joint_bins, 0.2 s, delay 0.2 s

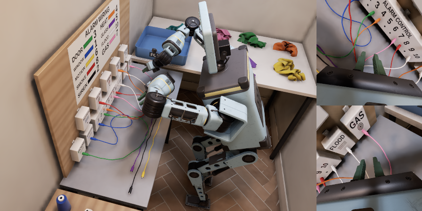R joints 143 40 -119 119 -122 79 -59, 566 -230 916, 60 -25 -76, -54 -83 -15, 23. L joints 134 17 -106 117 59 -94 139, 517 71 914, 63 21 -74, 54 -81 22, 23. Torso joints 353. Base. Camera 248 1186 1975, 11 -72 -69, -97 -22 9

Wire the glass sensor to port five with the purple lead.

127 124 129 130 139 146 148 53 131 148 122 137 134 121 135 46 128 128 128 128
